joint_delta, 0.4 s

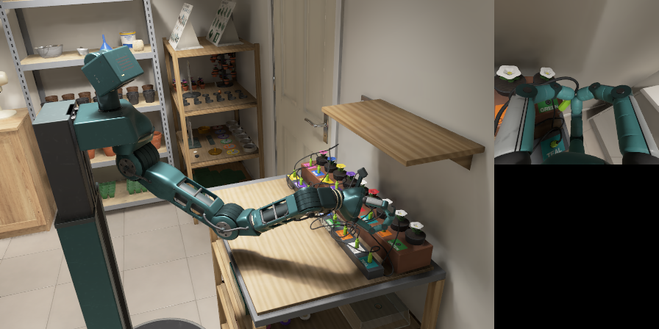R joints 38 55 68 51 -62 60, 725 -401 186, 79 -54 -29, -57 -82 -2, 3, tips 0 -13 136, 8 5 137, -6 4 137. Torso joints 524. Base. Camera 115 -1185 808, 23 87 -43, 96 -28 -5

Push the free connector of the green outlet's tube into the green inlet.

R454488381523707350497t500507496i490494492m510494492
